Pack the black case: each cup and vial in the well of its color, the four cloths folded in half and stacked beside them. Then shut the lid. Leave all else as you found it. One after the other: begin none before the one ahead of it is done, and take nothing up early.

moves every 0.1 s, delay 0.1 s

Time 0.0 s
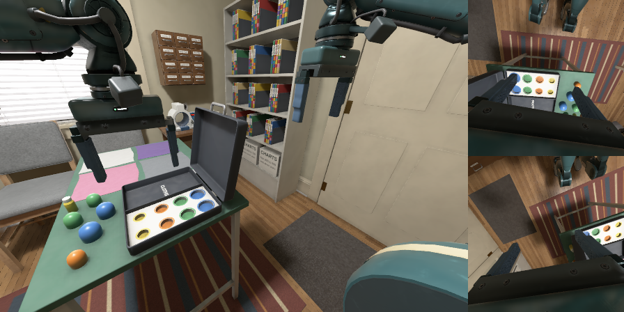C527 R547522341500600500410500456110e595495291 L455540314500600500411500455110e410497256 E474526

hold
E508502
E530507
E561515
E594523
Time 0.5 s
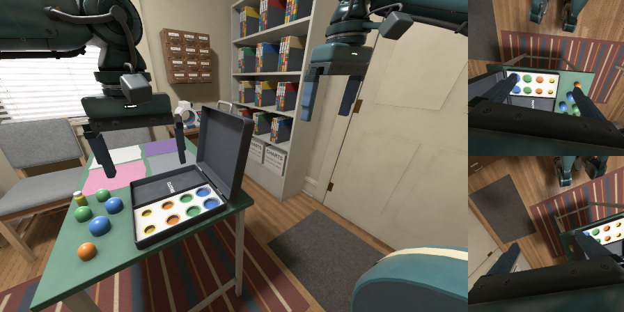C528 R558521335500600500406500465110e601495281 L464539319500600500406500465110e413497265 E479528

E622530
E641534
E650536
E646535
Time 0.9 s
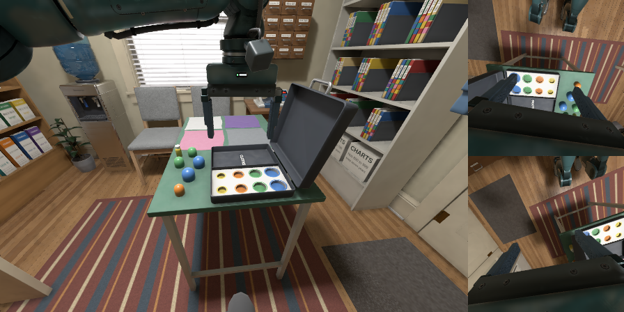C536 R606518288500600500402500520110e613492219 L517536324500600500402500520110e446494305 E512535

E630532
E605526
E571517
hold
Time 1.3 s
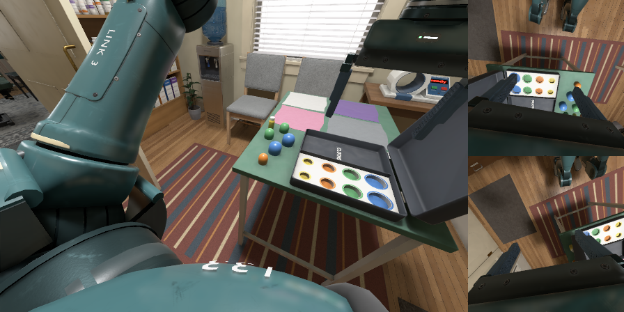C543 R621516231500600500423500564110e595489167 L560534304500600500423500564110e488491322 E540542

hold
hold
hold
hold
hold
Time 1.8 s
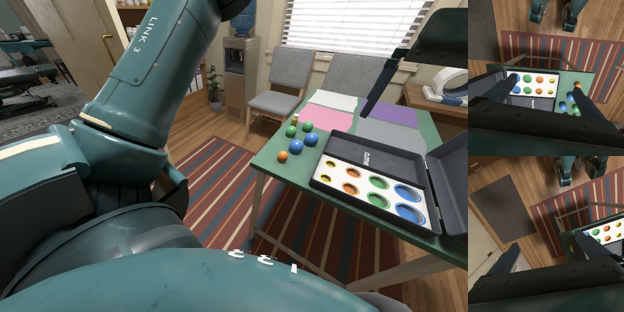C543 R621515224500600500427500568110e592489161 L564533301500600500427500568110e494491322 E543543

hold
E491504
E468513
E435526
E403539
E382547
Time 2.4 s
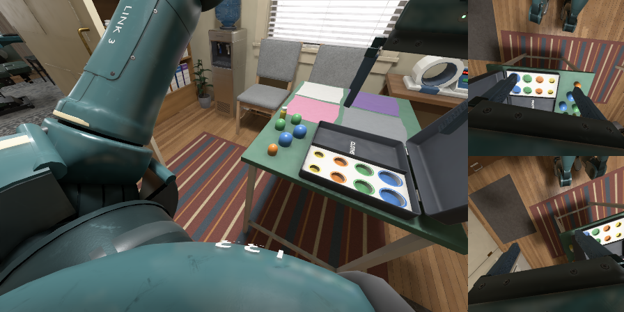C547 R621514244500600500417500556110e601488178 L552532311500600500417500555110e479490321 E534547

E379549
E393543
E424531
hold
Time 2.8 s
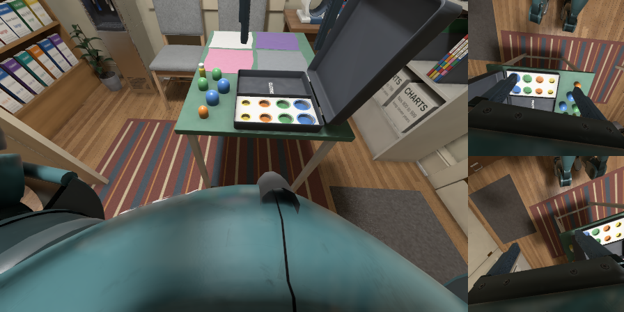C558 R599510304500600500400500510110e614484236 L507528330500600500400500509110e438486304 E506558

hold
hold
hold
hold
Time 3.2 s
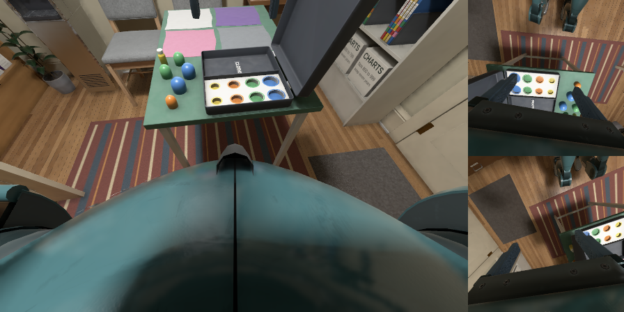C561 R592510314500600500400500500110e613483248 L498528331500600500400500499110e431485298 E500560

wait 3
R503500499500502501500
R508501499501505502500
R514502498502509504500e507507491
R519504496502513506500e509509488
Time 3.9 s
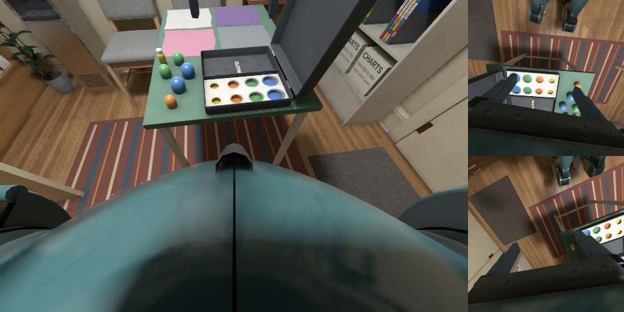C561 R595510313497600502400497507110e615485246 L498528331500600500400500499110e431485298 E500560

R523506495502516508500e511513485
R527509495502519510500e514517484
R530513495502521512500e515521483
R532517495501523513500e516525483
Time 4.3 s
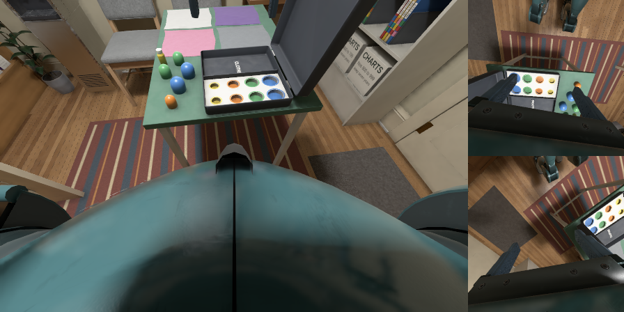C561 R606514311484598507407482533110e620492239 L498528331500600500400500499110e431485298 E500560

R531521495500524515500e517529485
R529526497499524517500e517532487
R526532501497524519500e516537492
R521536504495523520500e514538496
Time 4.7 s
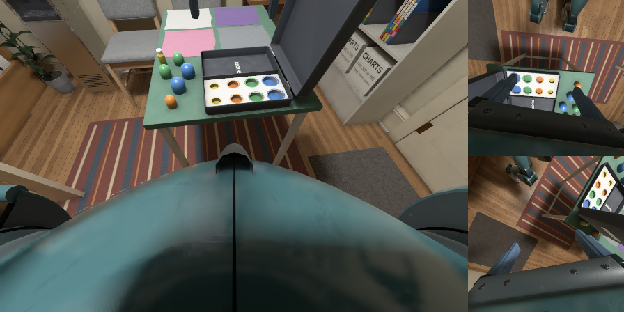C561 R618526310463592515432462563110e628506234 L498528331500600500400500499110e431485298 E500560

R514539508494522520500e512538499
R506540513492520520500e510539505
R498542518490518519500e508539511
R491541522488515518500e506538517
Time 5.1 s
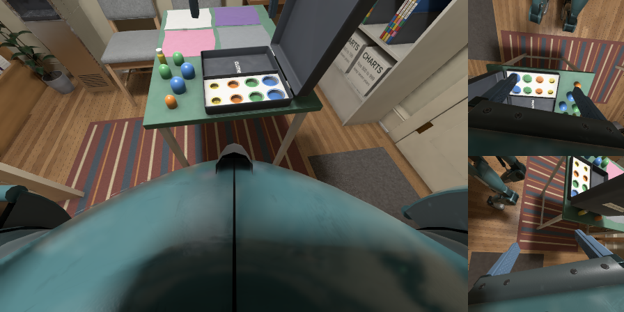C561 R621543315443580520468456584110e632523236 L498528331500600500400500499110e431485298 E500560

R484538525488512517500e504534522
R478535527487510515500e500531526
R473531529486508513500e498526529 Le501499500
R469525529486506511500e496519530
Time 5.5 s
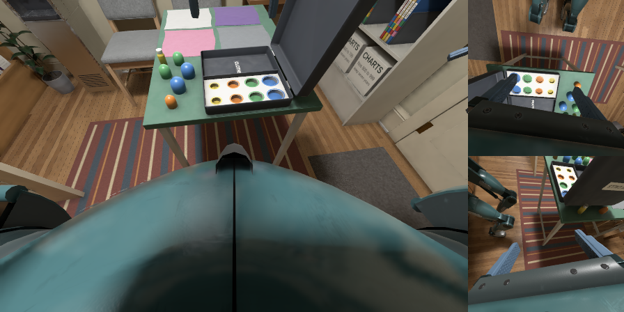C561 R612558326429568515490468594110e632537247 L497528331500600500400500499110e431485298 E500560

R465520530487505508500e494516531
R465518528487504506500e493511531
R468513523488503504500e492507527
R470509520490502502500e492503525
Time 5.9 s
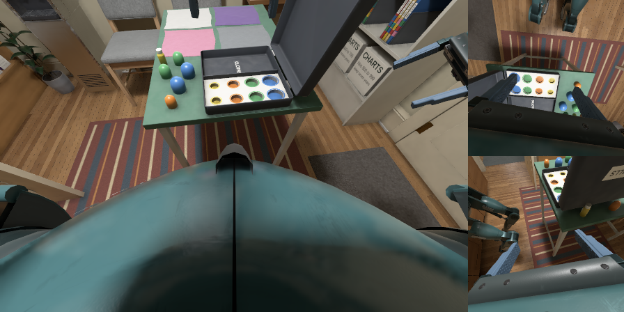C561 R597565338423563507498487599110e629542260 L498528331500600500400500499110e431485298 E500560

R473508517492501500500e493499521
R478505514493501500500e493500520
R483503511494501500500e494499515
R487502508496501499500e496497510
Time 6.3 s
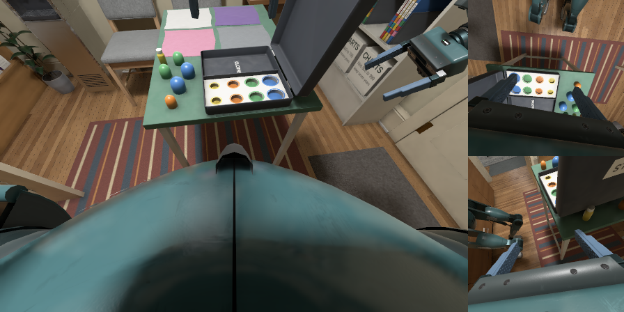C561 R587568344423564501500498600110e626542269 L498528331500600500400500499110e431485298 E500560

R491501505498501499500
R496500502499500500500
hold
hold
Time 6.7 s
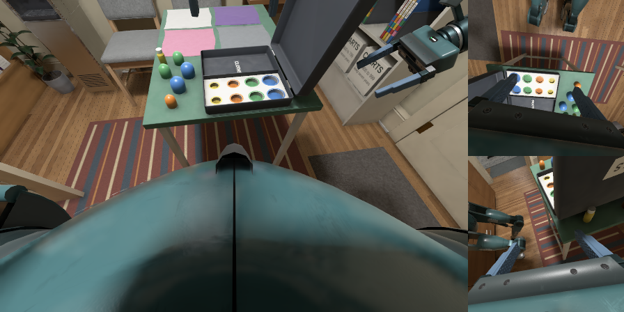C561 R585568346423564500500500600110e626541271 L498527331500600500400500499110e431485298 E500560

hold
B503498502
B513494507
B527488514
B540482521
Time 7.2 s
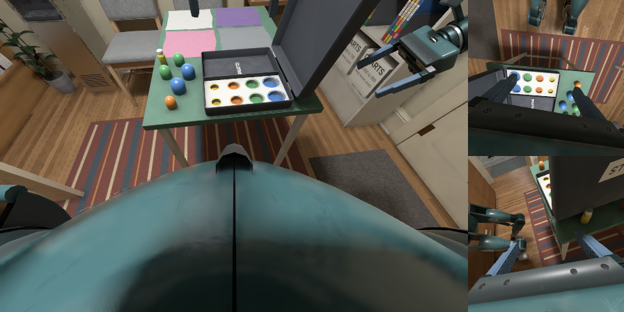C561 R585567346423564501500500600110e626541271 L498527331500600501400500499110e432485298 E500560

B549478525
B553477527
B553477528
B549479526
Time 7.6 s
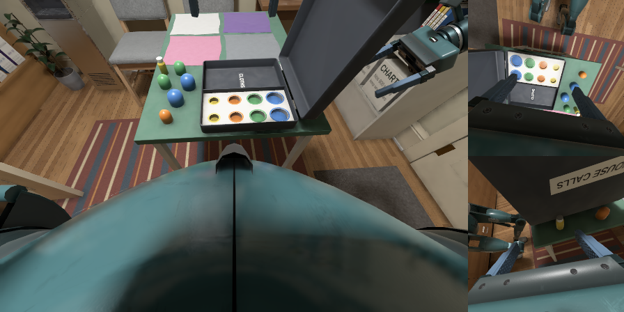C561 R585568346423564500500500600110e625541266 L497527331500600500400500499110e431485295 E500560

B540482521
B528488514
B513494507
hold
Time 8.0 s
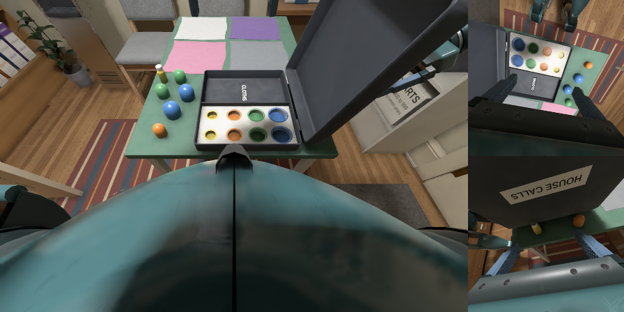C561 R585568346423564500500500600110e626541270 L497528331500600500400500499110e431485297 E500560

hold
hold
hold
hold
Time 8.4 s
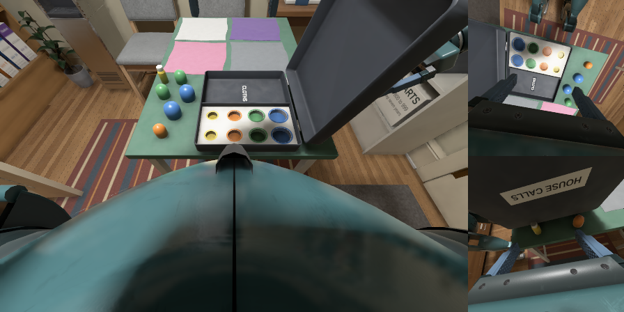C561 R585568346423564500500500600110e626541271 L498527331500600500400500499110e431485298 E500560

hold
E501495
E506476
E514449
E520427
E521426
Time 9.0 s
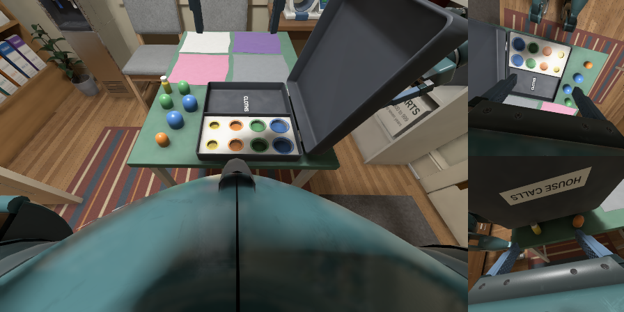C554 R589570341423564503504500600110e627543264 L501530329500600500400500503110e434487298 E502553

E515447
hold
hold
hold
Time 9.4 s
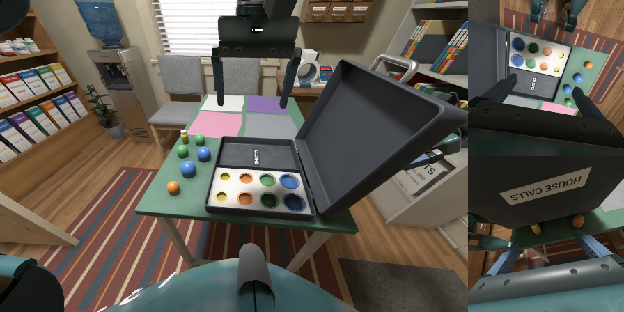C541 R596574332424564508510500599110e629547253 L507534326500600500400500509110e438491300 E506541

hold
hold
hold
L495507506501502500460
L488515513503504499500
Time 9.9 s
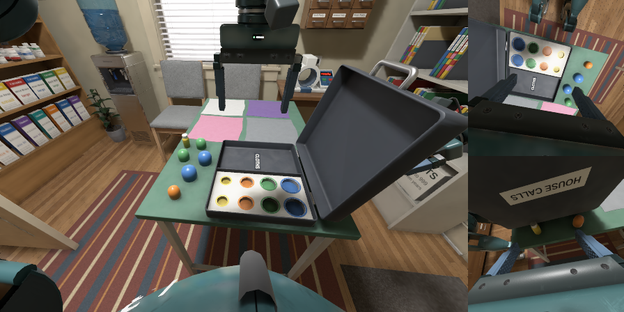C541 R596574332424564508510500599110e629547253 L507535327500600501401500511109e437492300 E506540

L481523520504507498500
L477527524505509498500
L476529525505509499500
L476530526505509499500
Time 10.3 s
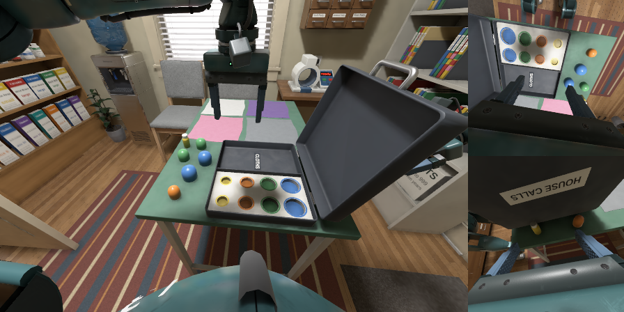C541 R596574332424564508510500599110e629547253 L497546336503600507402501522073e427498303 E506540

L476530526505509498500e476515503
L476529526505509498500
L476529526505509498500
L476530526505509498500
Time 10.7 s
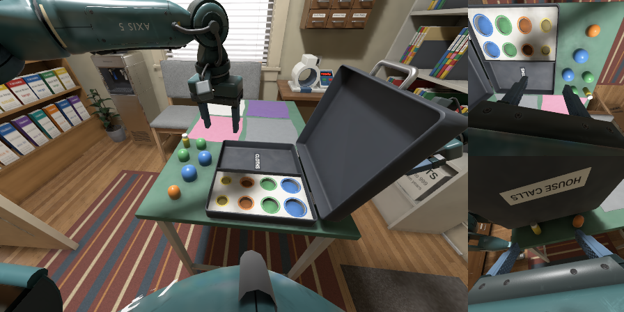C541 R596574332424564508510500599110e629548253 L487559347507599514406502535070e417506305 E506540

L476530525506509498500
L476529525506509499500
L477530525505508499500
L480531524504507499500
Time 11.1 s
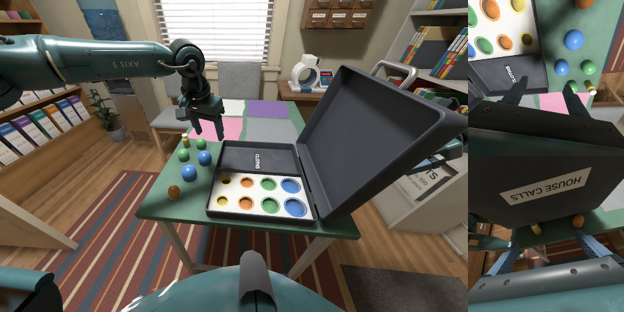C541 R596574332424564508510500599110e629547253 L477572358511597520412500548070e409515305 E506540

L484531520503504499500
L489529515
L493524511e500509503
L496518508500500500500
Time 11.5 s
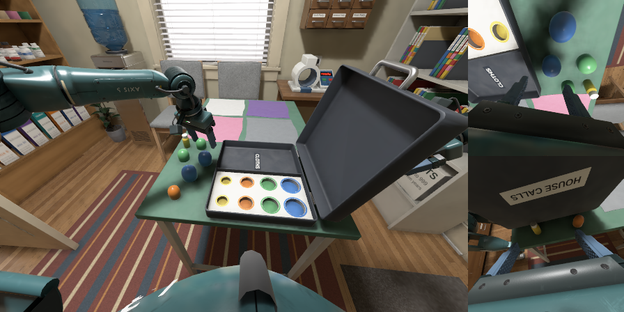C541 R596574332424564508510500599110e629547253 L472585365513597522414500551070e407522306 E506540

L498510504
hold
hold
hold
hold
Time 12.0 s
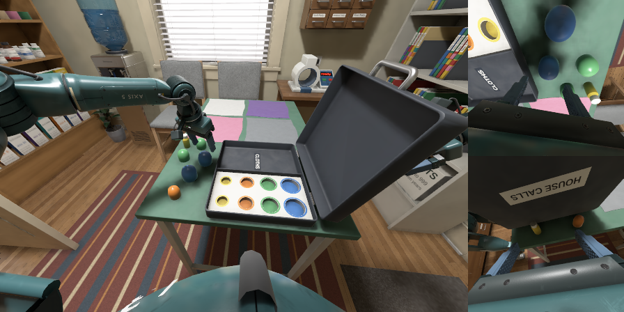C541 R596574332424564508510500599110e629548253 L471587366513597522414500551070e407523307 E506540

L500505500
L499511500
L499517500
L499520500
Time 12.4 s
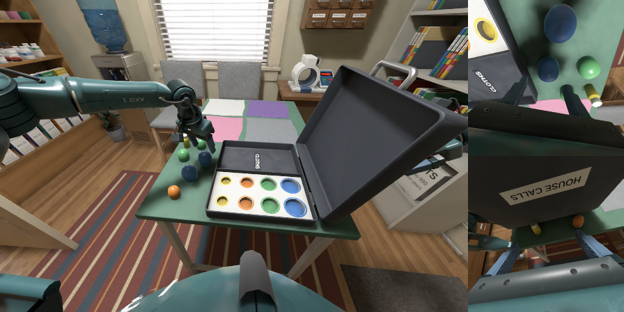C541 R596574332424564508510500599110e629548253 L471591366513597522414500551070e407525307 E506540

L499522500500501500500
L499522500
L499517500
L500511500
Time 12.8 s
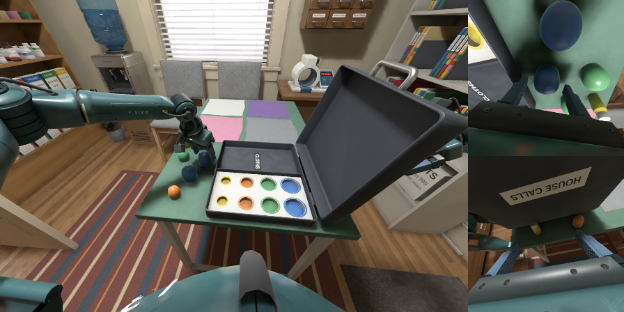C541 R596574332424564508510500599110e629548253 L470600366513597522414500552070e407529308 E506540

L500505500
hold
hold
L500500500501500500497
hold
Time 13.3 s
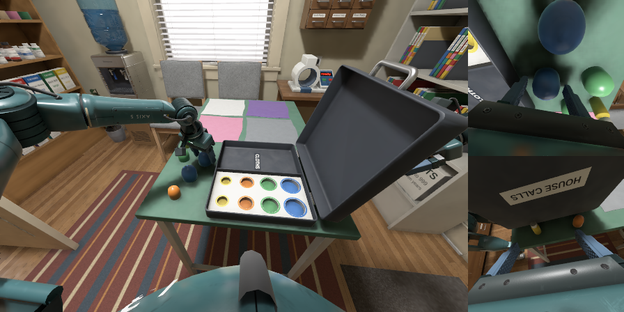C541 R596574332424564508510500599110e629548253 L470601366513597522414500552070e407529308 E506540

L500500500500500500497
hold
L500500500500500500497
hold
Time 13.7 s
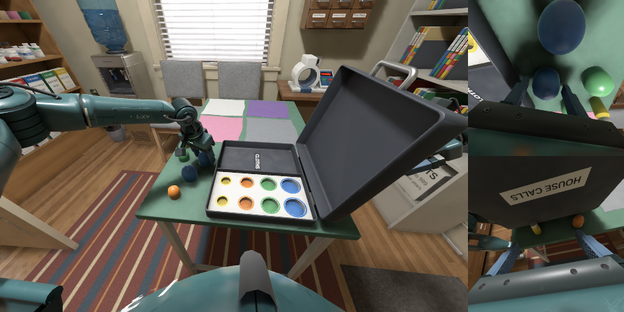C541 R596574332424564508510500599110e629548253 L470601366513597523414500552061e407529308 E506540

L500500500500500500497
hold
L500500500500500500497
hold
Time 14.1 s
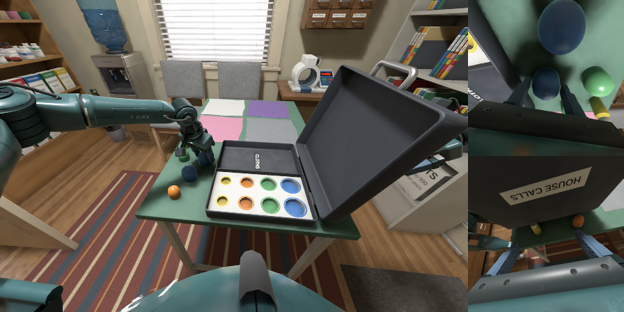C541 R596574332424564508510500599110e629548253 L470601366513597523414499552055e407529308 E506540

L500500500500500500497
hold
L500500500500500500497
hold
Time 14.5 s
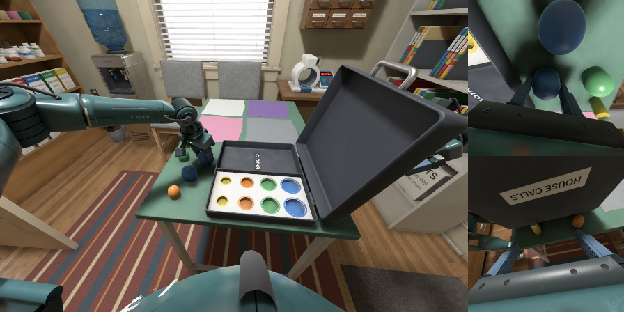C541 R596574332424564508510500599110e629548253 L470601366513597523414500552050e407529308 E506540

L500500500500500500497
hold
L500500500500500500497
hold
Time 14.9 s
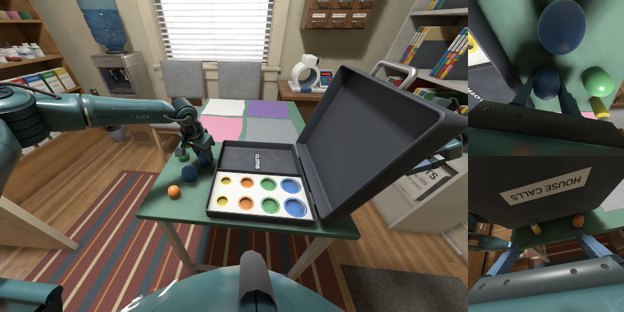C541 R596574332424564508510500599110e629548253 L470601366513597523414499552047e407529308 E506540

L500500500500500500497
hold
L500500500500500500497
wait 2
L500489500
L500478500
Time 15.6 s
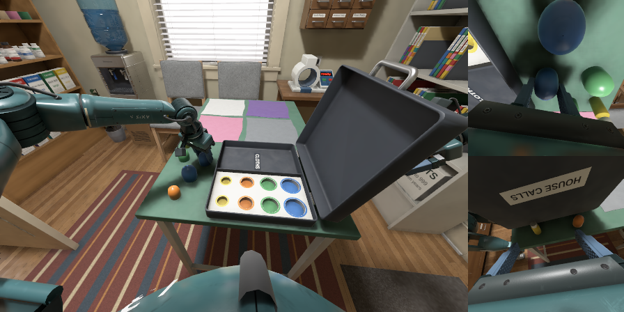C541 R596574332424564508510500599110e629548253 L470601366513597523414499552044e407529308 E506540

L501466499e499484496
L504463498500501500500e501481496
L515470493500503500500
L527483488499506500500
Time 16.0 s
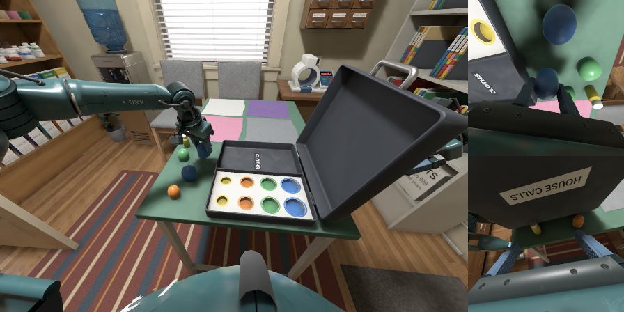C541 R596574332424564508510500599110e629547253 L472587366514596523415500553044e407522307 E506540

L536494484499509500500
L540499482500510500500
L542501481500510500500
L543501481500510499500e526496508
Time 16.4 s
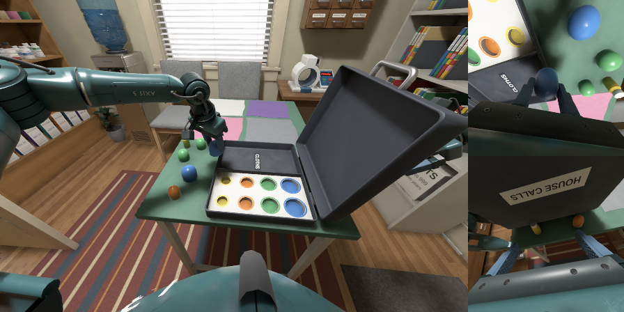C541 R596574332424564508510500599110e629548253 L487584359516597520422500563044e416521310 E506540

L542501481500510499500
L542500481500510500500
L542500481500509500500
L542500481500509500500
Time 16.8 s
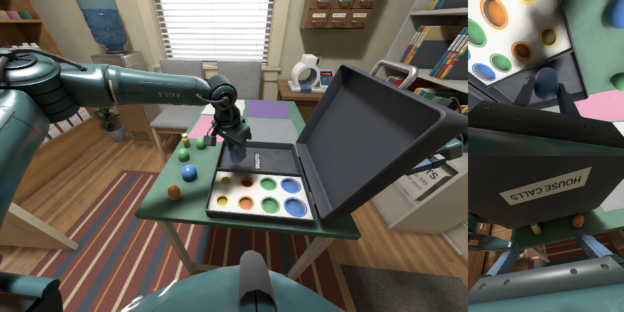C541 R596574332424564508510500599110e629547253 L506585350519597518433500574044e428520313 E506540

L542501480500510500500
L542501481500510499500
L542501481500510499500
L542500481500510500500
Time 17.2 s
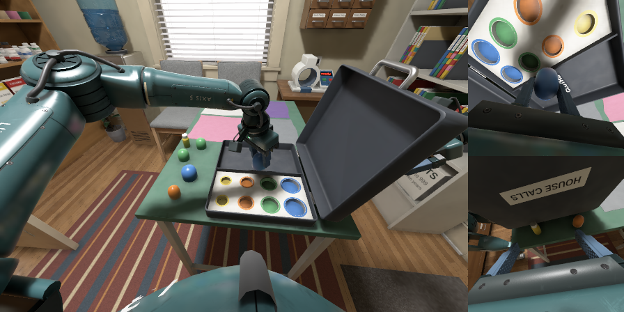C541 R596574332424564508510500599110e629547253 L524585342522597515444500583044e442521315 E506540

L542500480500510500500e537501498
L540502481500509500500e536503497
L531507486500507499500e527507498
L520513491500505499500e518508499
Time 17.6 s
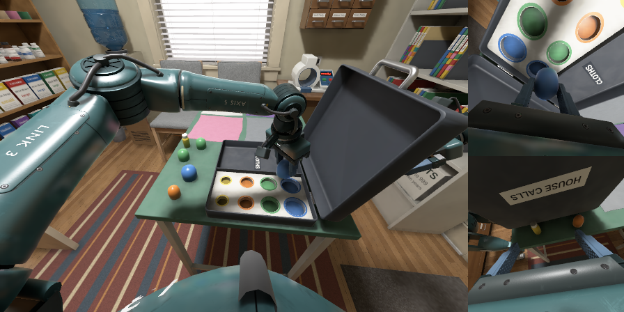C541 R596574332424564508510500599110e629547253 L541586334523597511456500590044e457523314 E506540

L510516496
L504516499500501500500
L500511500
hold
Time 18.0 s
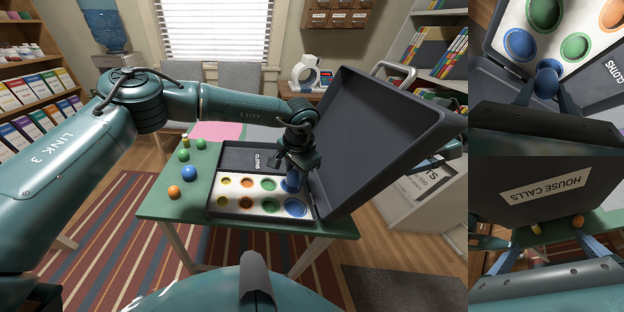C541 R596574332424564508510500599110e629548253 L545593332524597510459500591044e459526314 E506540

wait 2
L500500500
L500501500
L500502501
L499503501
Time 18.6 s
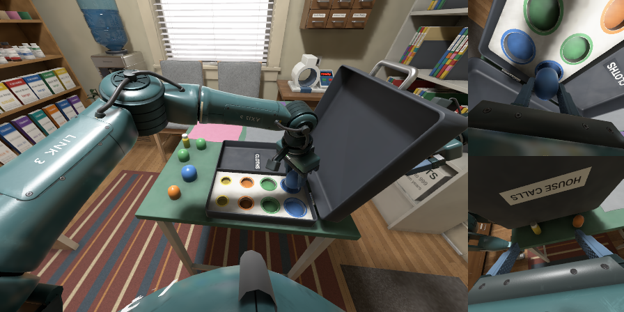C541 R596574332424564508510500599110e629548253 L545593333524597510459500591044e459527314 E506540

L499504501
L499505501
L499506502
L500506501
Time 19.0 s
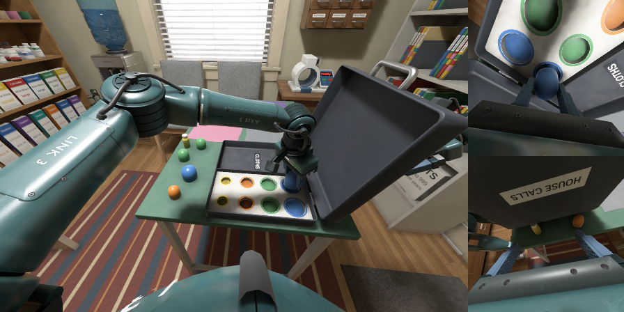C541 R596574332424564508510500599110e629548253 L544595333524597510459500591044e459528314 E506540

L500505500
L500505500
L500505500
L500505500
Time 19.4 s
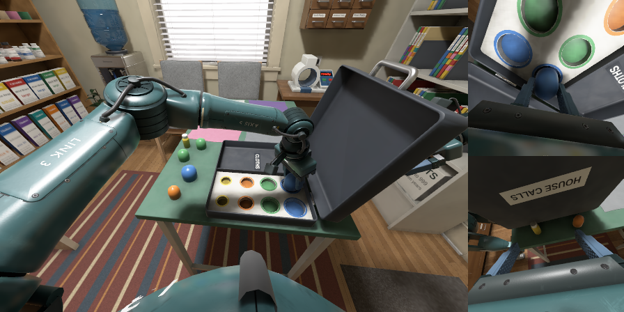C541 R596574332424564508510500599110e629548253 L544598333524597510459500591044e459529315 E506540

L500505500
L500505500
L500504500
L500503500
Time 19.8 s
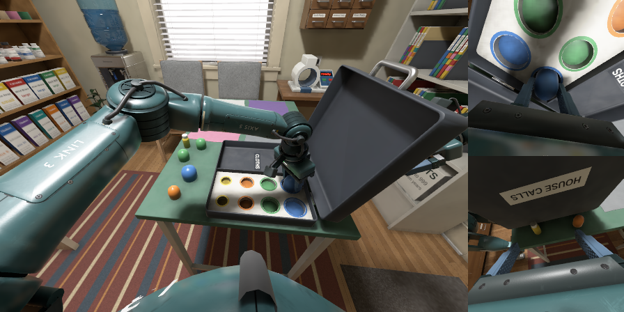C541 R596574332424564508510500599110e629548253 L544600333524597510459500591044e460530315 E506540

L500502500
hold
hold
L500501500500500500511
hold
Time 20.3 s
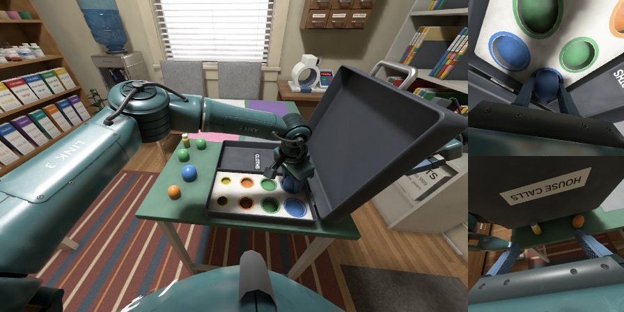C541 R596574332424564508510500599110e629548253 L544600333524597511459500591044e460530315 E506540

hold
hold
L499494500
L498484500
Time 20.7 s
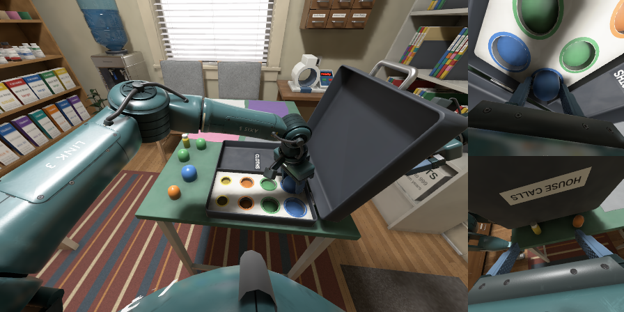C541 R596574332424564508510500599110e629548253 L544600333524597511459500591055e459530315 E506540

L495472499500500500515
L491464499500499500500
L481468501500497500500
L467482504500494500500
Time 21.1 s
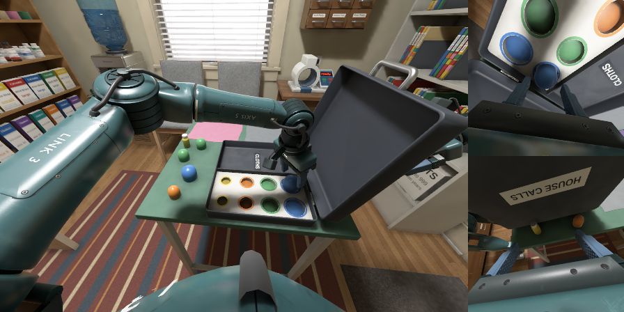C541 R596574332424564508510500599110e629548253 L541588333524596511458500591069e454523314 E506540

L457494506499491500500e461488500
L453499508499490500500
L452499508500490501500
L451500508500490501500
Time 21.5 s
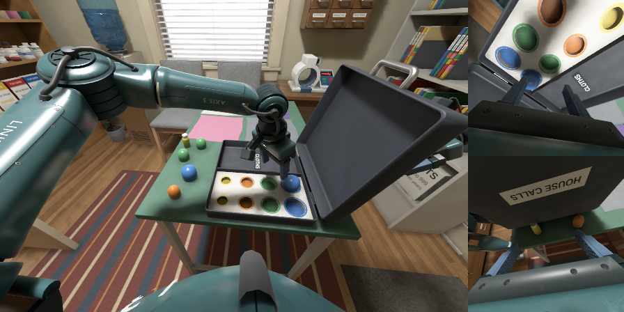C541 R596574332424564508510500599110e629547253 L523585336523596514447501585070e436518314 E506540

L451500508500490500500
L451501508500490500500
L452500508500489501500e461496488
L452500508500489501500e463496486
